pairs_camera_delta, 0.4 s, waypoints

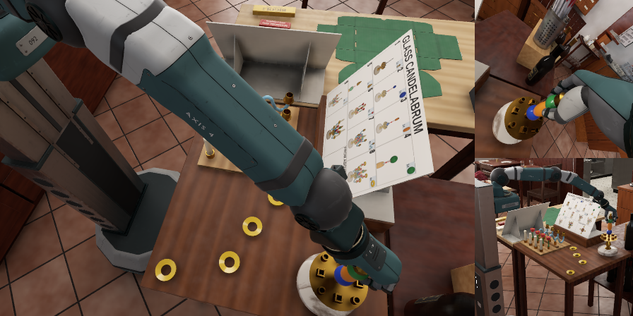R 213 195 496, 4 51 86, 84 44 -30, 21, tips 16 29 124, 22 63 125, 3 65 125. Base. Camera 799, -5 -52 -86

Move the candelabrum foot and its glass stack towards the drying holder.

position x=-2 y=-18 z=-30 rotation rx=-0.3 ry=+0.2 rz=-0.1 grip=-16 thumb thumb_x=+2 thumb_y=+26 thumb_z=-10 index index_x=-1 index_y=-16 index_z=-6 middle middle_x=+1 middle_y=-10 middle_z=-4 | base forward=-1 left=+0 turn_left=-0.1
